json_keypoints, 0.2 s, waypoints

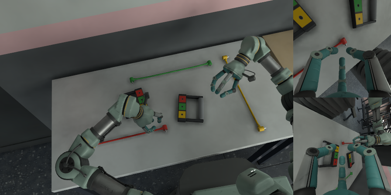R 502 -92 183, -53 69 -49, 46 72 52, 34, tips 0 -26 146, 22 13 147, -22 13 147. L 442 203 97, 3 -43 -90, 7 -90 43, 25, tips 0 21 147, 18 -10 146, -18 -10 146. Base. Camera 29 237 1044, 50 -2 -86, -15 -99 -7
{"right": {"points": [565.5, -174.9, 241.6, 489.0, -111.5, 168.9, 514.3, -72.2, 197.0], "thumb": [0.0, -25.7, 146.5], "index": [21.6, 12.6, 146.6], "middle": [-21.6, 12.6, 146.6]}, "left": {"points": [438.6, 254.4, 205.3, 443.6, 182.6, 106.6, 440.2, 223.3, 87.2], "thumb": [0.0, 20.9, 146.7], "index": [17.8, -10.1, 146.3], "middle": [-17.8, -10.1, 146.3]}, "base": [0.0, 0.0, 0.000]}

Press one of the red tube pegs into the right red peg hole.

{"right": {"points": [565.5, -175.1, 241.5, 489.0, -111.8, 168.8, 514.3, -72.5, 196.9], "thumb": [0.0, -25.7, 147.1], "index": [21.8, 12.8, 146.7], "middle": [-21.8, 12.8, 146.7]}, "left": {"points": [439.4, 255.7, 164.7, 443.6, 183.9, 66.0, 440.6, 224.5, 46.6], "thumb": [0.0, 21.0, 146.7], "index": [17.3, -9.8, 147.1], "middle": [-17.4, -9.8, 147.1]}, "base": [0.1, 0.1, 0.000]}
